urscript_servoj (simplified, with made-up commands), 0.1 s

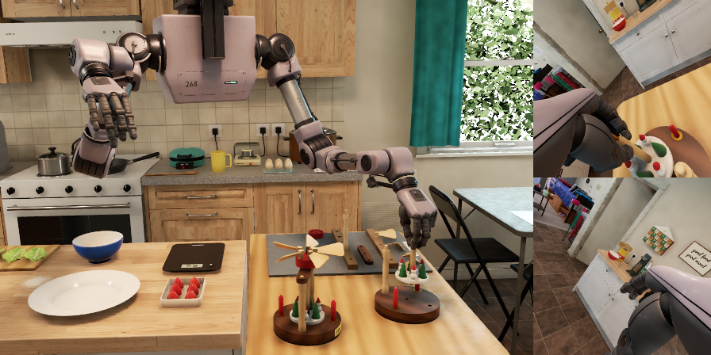R joints 26 24 125 29 -96 8, 549 -320 1351, 25 4 -97, 95 16 26, 96, tips 15 -12 123, 26 105 124, 5 106 125, -16 106 122, -40 102 103. L joints 15 15 83 17 -60 -4, 576 375 1039, 3 0 -100, -100 2 -3, 5, tips 15 -37 124, 21 -58 125, 5 -57 125, -12 -42 56, -28 -39 51. Torso joints 787. Base. Camera 1594 -406 1485, -91 35 -21, 36 93 -2
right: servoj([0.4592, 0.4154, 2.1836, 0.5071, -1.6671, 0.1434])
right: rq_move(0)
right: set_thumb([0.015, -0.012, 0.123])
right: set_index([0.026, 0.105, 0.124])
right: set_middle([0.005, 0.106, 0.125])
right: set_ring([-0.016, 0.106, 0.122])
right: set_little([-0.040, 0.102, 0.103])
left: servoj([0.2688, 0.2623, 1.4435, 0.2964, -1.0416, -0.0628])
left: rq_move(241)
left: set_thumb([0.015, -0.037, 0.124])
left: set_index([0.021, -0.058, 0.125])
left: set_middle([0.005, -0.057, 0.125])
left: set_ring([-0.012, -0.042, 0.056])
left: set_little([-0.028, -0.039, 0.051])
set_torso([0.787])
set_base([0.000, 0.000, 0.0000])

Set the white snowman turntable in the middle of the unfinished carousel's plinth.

right: servoj([0.4594, 0.4147, 2.1831, 0.5081, -1.6670, 0.1441])
left: servoj([0.2695, 0.2166, 1.3740, 0.2567, -0.9662, -0.0804])
left: rq_move(255)
left: set_thumb([0.017, -0.053, 0.119])
left: set_index([0.021, -0.050, 0.122])
left: set_middle([0.005, -0.049, 0.122])
left: set_ring([-0.011, -0.041, 0.056])
left: set_little([-0.027, -0.039, 0.051])
